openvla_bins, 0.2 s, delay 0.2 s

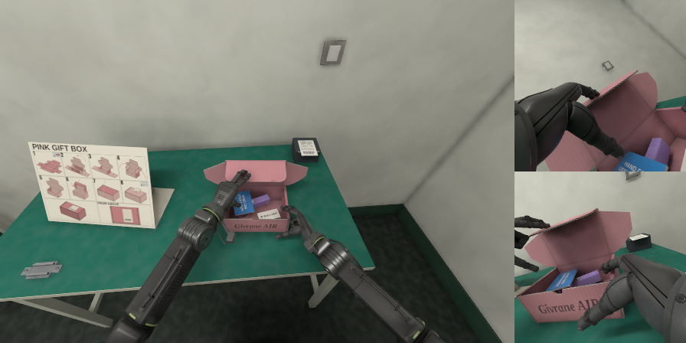R 80 169 673, -83 10 55, 25 -81 53, 81, tips 13 -10 103, 20 89 104, 8 90 105, -8 34 55, -17 33 50. L -47 62 649, 41 -4 91, -26 95 16, 81, tips 13 11 103, 21 -94 102, 6 -99 103, -8 -32 53, -18 -32 50. Base. Camera 682, 0 -70 -71

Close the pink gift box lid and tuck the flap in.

128 128 128 128 128 128 255 128 128 128 128 128 128 127 128 128 128 128 128 128 128 128 128 126 122 128 128 128 238 128 128 128 128 124 127 128 129 128 128 128 128 128 128 128 128 128 128
